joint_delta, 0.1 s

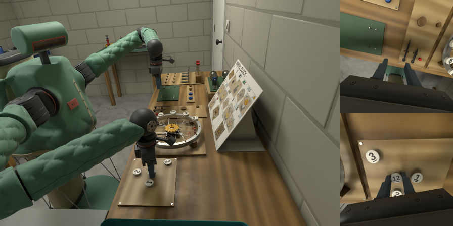R joints 101 74 -98 124 -86 90 -143, 612 -393 16, 0 0 -100, 23 -97 0, 29. L joints 116 51 -101 128 109 -88 77, 572 165 129, 0 0 -100, 2 -100 0, 45. Torso joints 510. Base. Camera 780 -947 559, -13 87 -48, 99 10 -8

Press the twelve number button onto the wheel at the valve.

R500501500500500500499471 B500500500
